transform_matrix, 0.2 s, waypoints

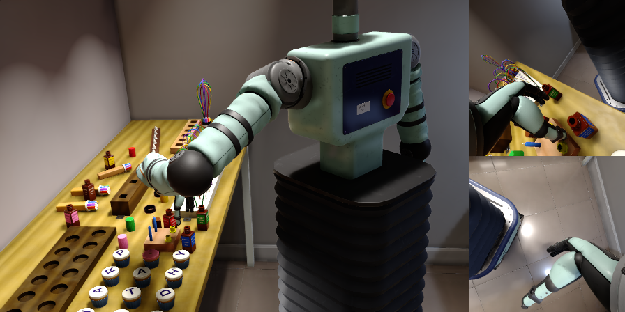R 55 -335 555, -67 24 -70, 64 -27 -72, 81, tips 13 -10 103, 18 89 104, 3 90 105. L 252 362 918, 0 -1 -100, -50 87 -1, 61, tips 13 -3 105, 18 -76 106, 4 -77 105. Base. Camera -835 1012 1588, 73 -57 -37, -63 -78 -6
right matrix: 0.366 0.643 -0.673 0.055 0.930 -0.274 0.244 -0.335 -0.027 -0.715 -0.698 0.555; gripper: 0.081; thumb: 0.013 -0.010 0.103; index: 0.018 0.089 0.104; middle: 0.003 0.090 0.105
left matrix: -0.866 -0.501 0.004 0.252 -0.501 0.865 -0.010 0.362 0.001 -0.011 -1.000 0.918; gripper: 0.061; thumb: 0.013 -0.003 0.105; index: 0.018 -0.076 0.106; middle: 0.004 -0.077 0.105
base: 0.000 0.000 0.000

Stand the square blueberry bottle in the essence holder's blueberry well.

right matrix: 0.366 0.642 -0.674 0.055 0.930 -0.273 0.245 -0.335 -0.027 -0.716 -0.697 0.555
left matrix: -0.866 -0.501 0.004 0.244 -0.501 0.865 -0.010 0.366 0.001 -0.011 -1.000 0.918; gripper: 0.063; thumb: 0.013 -0.002 0.105; index: 0.018 -0.077 0.106; middle: 0.004 -0.078 0.105
